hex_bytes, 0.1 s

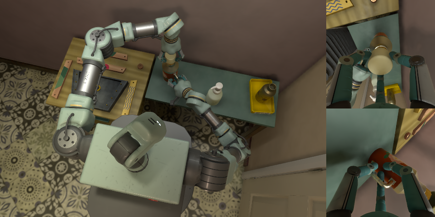R 42 1177 542, -39 60 70, -23 -80 56, 16, tips 0 -16 147, 13 8 147, -14 8 147. L 21 1024 600, 0 100 1, -7 -1 100, 46, tips 0 30 145, 27 -16 146, -27 -16 145. Base. Camera 1238, -1 95 31, 100 1 0

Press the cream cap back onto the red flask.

800800800800800800E3C80080080080080080080080080080080A81B800800800C7F800800800800800800800800800800800800
